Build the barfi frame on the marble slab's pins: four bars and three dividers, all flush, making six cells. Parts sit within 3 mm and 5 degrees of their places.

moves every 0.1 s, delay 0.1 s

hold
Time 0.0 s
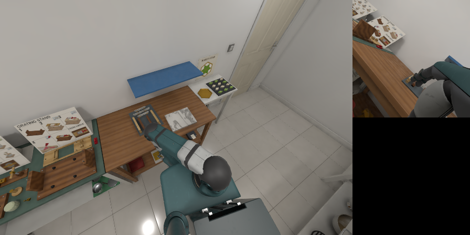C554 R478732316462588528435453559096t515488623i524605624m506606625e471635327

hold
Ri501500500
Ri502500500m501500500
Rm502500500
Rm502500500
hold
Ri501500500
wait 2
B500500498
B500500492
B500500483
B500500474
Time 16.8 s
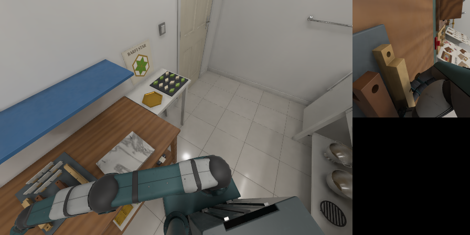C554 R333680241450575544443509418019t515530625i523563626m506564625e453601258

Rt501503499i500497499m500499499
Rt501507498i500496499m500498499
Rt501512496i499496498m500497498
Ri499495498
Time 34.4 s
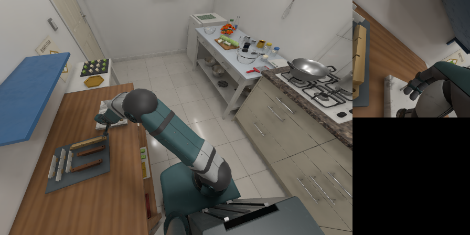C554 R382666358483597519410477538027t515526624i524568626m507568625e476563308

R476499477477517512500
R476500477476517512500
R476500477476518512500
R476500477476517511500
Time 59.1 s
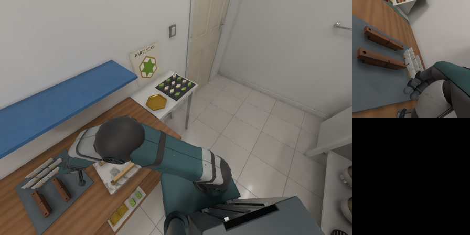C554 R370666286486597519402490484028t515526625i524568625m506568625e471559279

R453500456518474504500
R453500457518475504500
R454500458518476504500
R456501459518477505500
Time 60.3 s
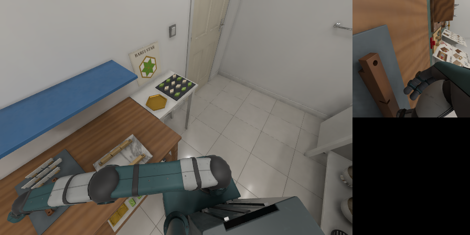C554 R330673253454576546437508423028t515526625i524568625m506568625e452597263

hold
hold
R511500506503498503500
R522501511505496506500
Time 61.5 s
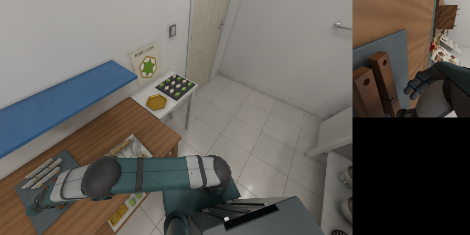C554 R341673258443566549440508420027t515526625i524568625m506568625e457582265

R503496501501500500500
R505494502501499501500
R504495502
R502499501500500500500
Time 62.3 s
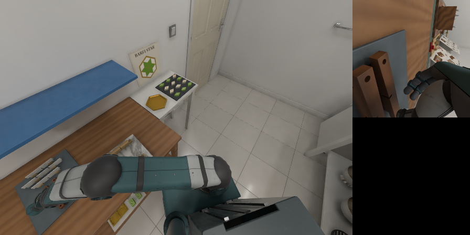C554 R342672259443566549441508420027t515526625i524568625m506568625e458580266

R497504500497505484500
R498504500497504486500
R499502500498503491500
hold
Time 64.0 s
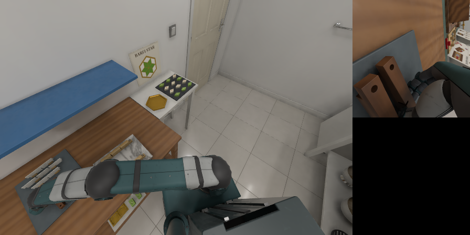C554 R342680259463579549438518424020t515529625i524565625m506564625e454590265

Rt500500499i500496500m500499500
Rt500499500
Rt500505499i499500500m500498499
Rt501510498i499499500m500496499
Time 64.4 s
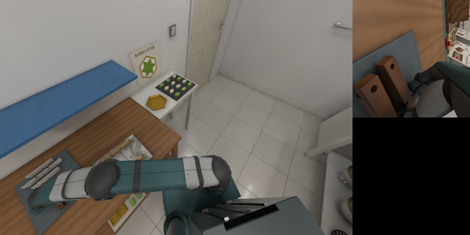C554 R342680259463579549438518424019t515528625i524562625m506563625e454590265

hold
Ri500498499
R500500500m500496498
Ri499497499
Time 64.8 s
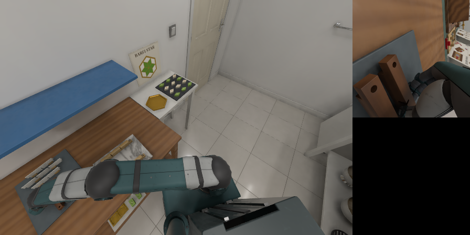C554 R342680259463579549438518424017t515531624i524563625m507563626e454590265

Ri499497499
R500498500
R500488500
R502478500
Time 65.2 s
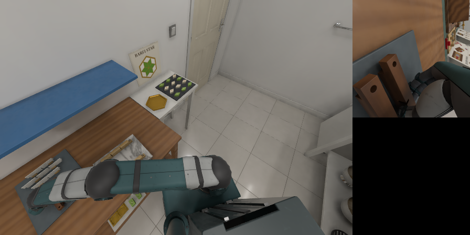C554 R342680259463579549438518424017t515531624i524563625m507563625e454590265

R514475497
R528479494499500500500
R546488490499499500500
R559497487499498501500
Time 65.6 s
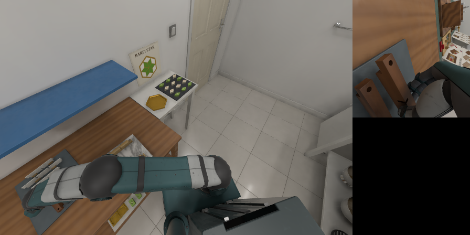C554 R350671257462579548438517423017t516531624i523563625m507563625e459579265

R565502486499498501500
R566503487499497500500
R566503486499497500500
R563505487499497500500t499507498
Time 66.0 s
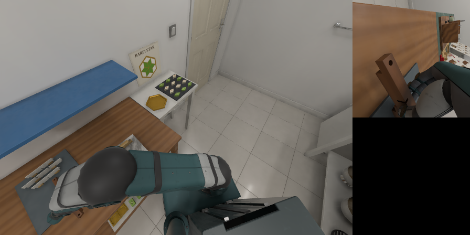C554 R377671251459579545442515420017t516531624i523563625m507563625e470560263

R549514490499498499500
R531524493499498499500
R514527496
R505523498499501499500
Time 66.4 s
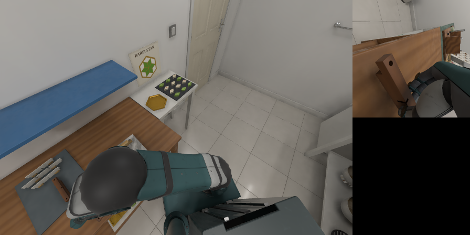C554 R395678247457580542444514418017t515532624i523563625m507563625e476554261

R500512500496505495500
R498503500493510492500
R497499501492513490500
R497499501491514490500
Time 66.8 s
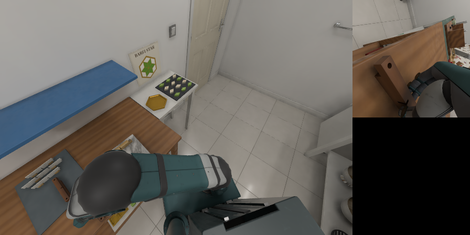C554 R395682247468586540437513423017t514531624i523563625m507563625e473558260

R497499501490516491500
R498499501490517492500
R498499501490517492500
R498500502490517493500
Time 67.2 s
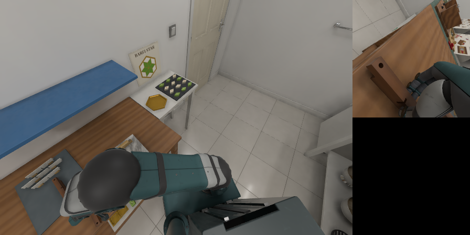C554 R395682247488594532423512438017t514531624i523563625m507563625e473558261

R498500502490517495500
R498500502490517496500
R499499502490518496500t502507499i500498500m499495499
R499500503490518496500
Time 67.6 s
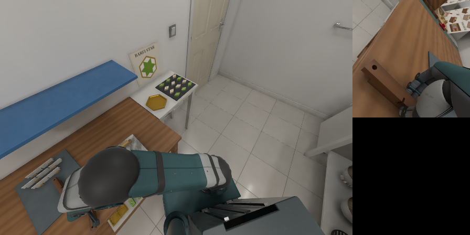C554 R394682247502598520410511458017t514531624i523562625m507563625e472558262

R499500503490518498500
R500500503490518499500
R500500503490518499500
R500500502490517500500
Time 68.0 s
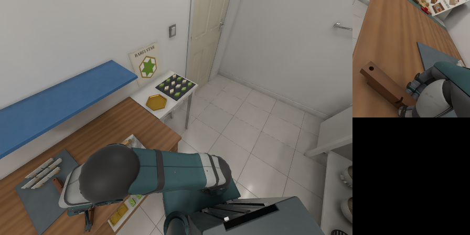C554 R395682248509600503402509482016t515531625i524562625m506562625e472558264

R500500502489517501500
R501501502489517501500
R501501503489517502500
R502501503488517503500
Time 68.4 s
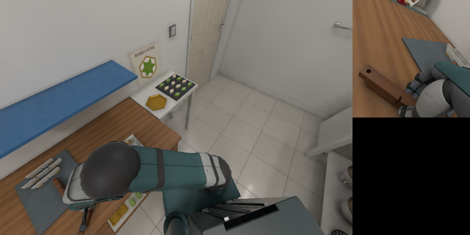C554 R394682248506599485400507506016t515531625i524562625m506562625e472558265

R502501503488517504500
R502501503488516504500
R502501502488516505500
R502501502487515506500
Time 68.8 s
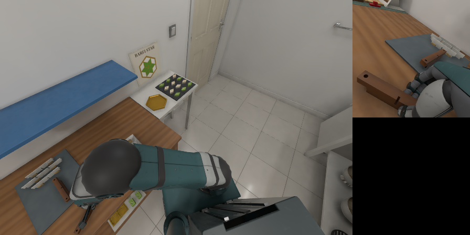C554 R395682248495595468404505529016t515531625i524562625m506562625e472558266

R502501502487514507500t499507498m500497499
R503502502487513508500
R503502502486512510500
R503502502486512510500
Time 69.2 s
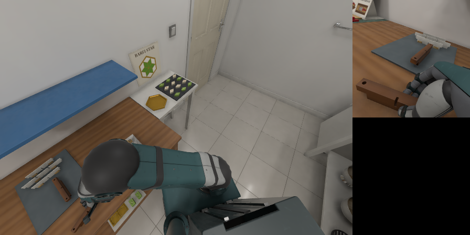C554 R395682248477585453412502547016t515531625i524562625m506563625e471559266

R503502501487510510500
R503502501489508509500
R502501501493504506500
R500501500
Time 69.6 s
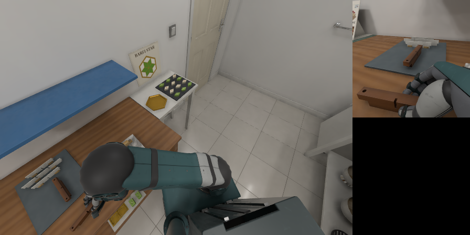C554 R396682249459572444419500559016t514531625i524562625m506563625e468562266

R500500500500500500500
R500500500
hold
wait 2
R500491500t501509498i500496499m500494498
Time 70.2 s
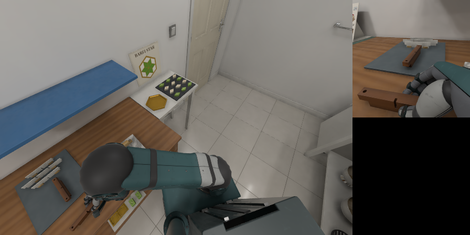C554 R395682249459571444419500559016t514531625i524562625m506563625e468563266

R500481500t502510497
R500470500t502511497i500495498m500493497
R500463500
R500464500t501511497
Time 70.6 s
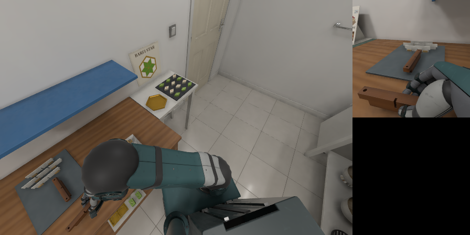C554 R395675249459571444419500559016t515532624i524562625m506563625e472558267

R501470500i499496499m499494498
R500482499
R500494499
hold
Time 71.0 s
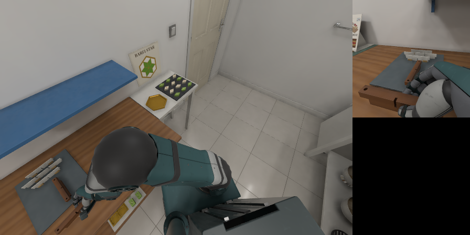C554 R395663249459571444419500559016t515532625i524562625m506562625e481549268

hold
hold
B500500495
B500500486
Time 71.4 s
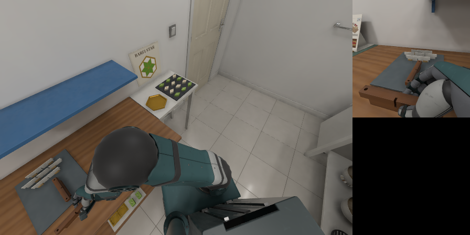C554 R395663249459571444419500559016t515532625i524562625m506562625e481549268

B500500475
R500499501 B500500464
B500500455
B500500447
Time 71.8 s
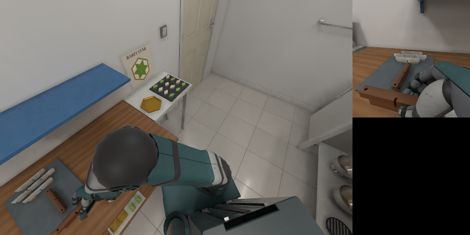C554 R395663249459571444419500559016t515532625i524562625m506562625e481549267

R501500501 B500500439
B500500432
B500500427
B500500423
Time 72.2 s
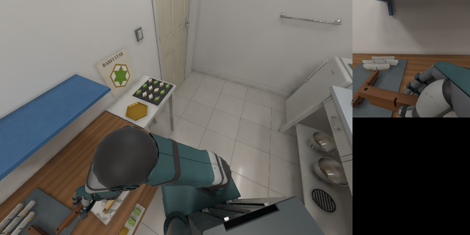C554 R395663249459571444419500559016t515532625i524562625m506562625e481549266

R500500501 B500500420
B500500418
B500500417
B500500418
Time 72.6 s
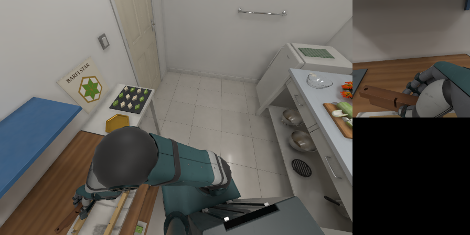C554 R395663249458572444419500559016t515532625i524562625m506562625e481549266

B500500421
B500500425
B500500430
B500500436
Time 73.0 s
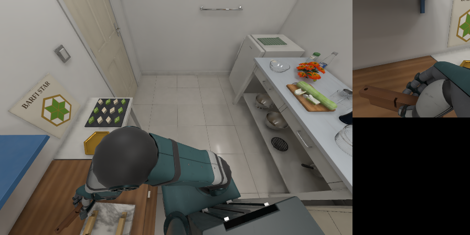C554 R395663249458571444419500559016t515532625i524562625m506562625e481549266

R500499500 B500500443
B500500451
B500500461
R501500499 B500500471
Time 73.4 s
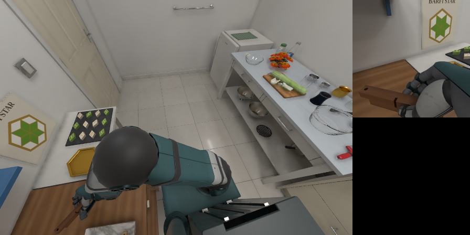C554 R395663249458571444419500559016t515532625i524562625m506562625e481549267

B500500481
B500500491
R500500499 B498500498
Rt500510497 B492500500
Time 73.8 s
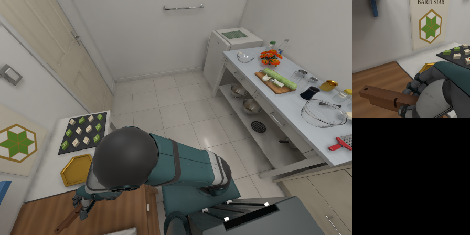C554 R396663249459571444419500559016t515532625i524562625m506562625e481549268

B485500500
B478500501
B471500501
B465500501
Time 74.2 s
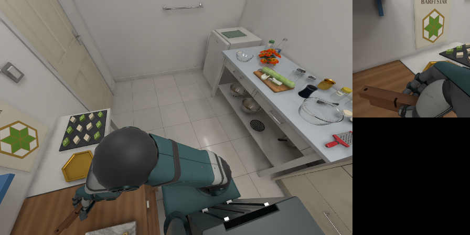C554 R395663248459571443419500559016t515532624i524562625m506562625e480549269

B459500500
B453500500
B447500500
B443500500
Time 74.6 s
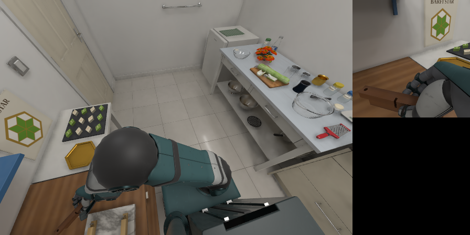C554 R395663248459571443419500559016t515532624i524562625m506562625e480549270

B439500500
B435500500
B431500501
B429500501
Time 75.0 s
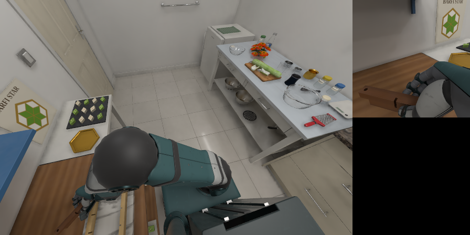C554 R395663248459571443419500559016t515532624i524562625m506562625e480549271

B428500500
B426500500
B425500500
B426500500
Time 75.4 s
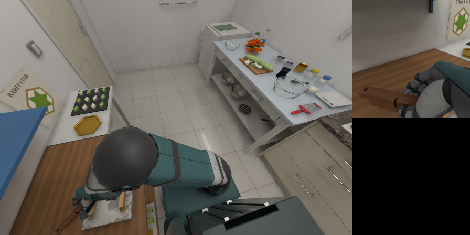C554 R395663248459571443419500559016t515532624i524562625m506562625e480549271

B427500500
B428500501
B429500501
B432500500
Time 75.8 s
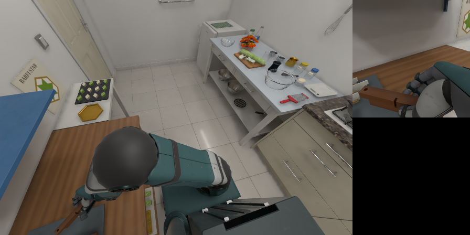C554 R395663249459571444419500559016t515532624i524562625m506562625e480549272

B436500500
B440500500
B444500500
B449500500
